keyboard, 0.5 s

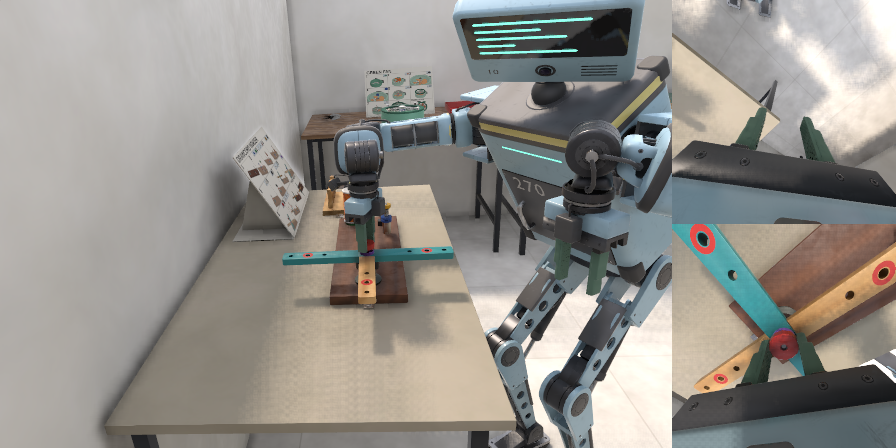R 36 494 1060, 0 100 0, 44 0 90, 36. L 350 406 689, 0 100 -1, 45 -1 -89, 48. Base. Camera 617, -3 38 92, 100 7 0

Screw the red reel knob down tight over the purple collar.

R> e5 x35
